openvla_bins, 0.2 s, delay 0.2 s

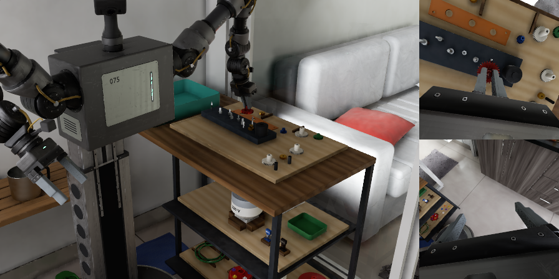R -315 110 1093, 68 72 15, -11 30 -95, 110. L 167 -152 2111, 23 75 62, 70 31 -64, 13. Base. Camera 943, 0 -90 -44

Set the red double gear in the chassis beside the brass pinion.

128 128 128 128 128 128 255 128 134 131 128 128 128 1 128 128 128
